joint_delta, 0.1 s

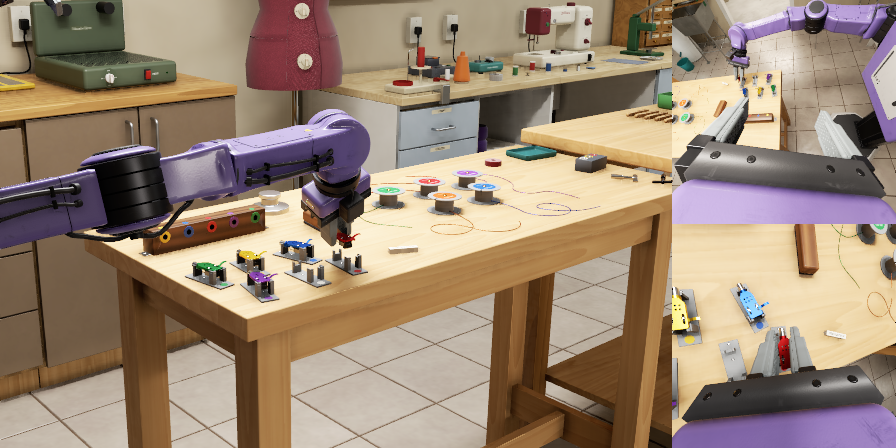R joints 99 21 73 33 112 73 -106, 764 -191 57, 39 46 -80, 92 -10 39, 19. L joints 144 60 73 89 128 96 -94, 452 186 371, 10 -81 -58, -95 10 -31, 94. Torso joints 607. Camera -115 -1246 486, 61 73 -29, 77 -64 1

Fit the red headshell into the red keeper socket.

R530593495665489468539499
